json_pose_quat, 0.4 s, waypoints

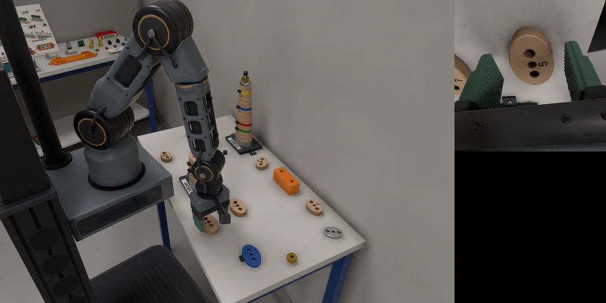R 221 -227 42, 0 0 -100, -100 6 0, 66. Base. Camera -155 -781 723, 51 65 -56, 79 -62 0
{"arm": {"position": [0.221, -0.227, 0.042], "rotation": [0.001, -0.685, 0.728, 0.000], "gripper": 0.066}, "base": [0.000, 0.000, 0.000]}

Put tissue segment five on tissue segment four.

{"arm": {"position": [0.222, -0.226, 0.015], "rotation": [0.001, -0.688, 0.725, 0.000]}}
